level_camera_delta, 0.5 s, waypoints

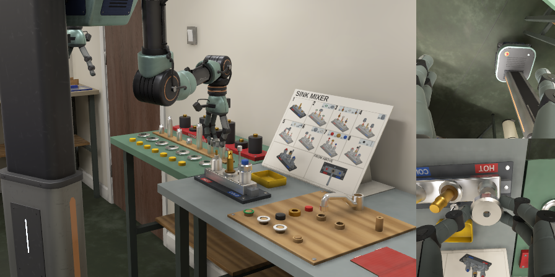R 28 400 1589, 0 100 0, -54 0 84, 33, tips 0 -26 145, 12 25 147, -12 25 146. L -475 209 1870, 0 100 0, 87 0 -50, 126, tips 0 75 145, 12 -74 147, -12 -74 147. Base. Camera 531, 0 24 97, 100 0 0

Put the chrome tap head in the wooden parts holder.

R574468444500500501485t500513496i500489497m500490497 L500500500500500500500 B500500500
